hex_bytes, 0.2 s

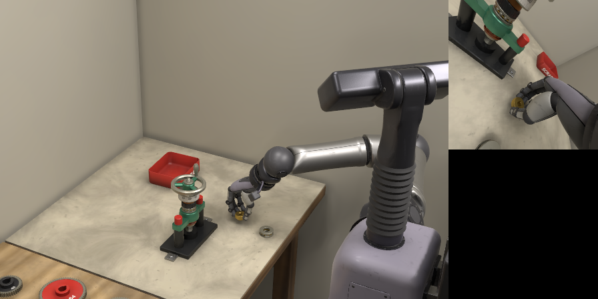R 49 972 1447, 0 100 0, -76 0 65, 19, tips 14 23 104, 19 54 105, 4 54 105, -11 49 102. Base. Camera 1848, 1 48 88, 100 -1 0

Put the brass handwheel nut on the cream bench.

7FE7F982B800800800F43800800800800800800800800800800800800800800800
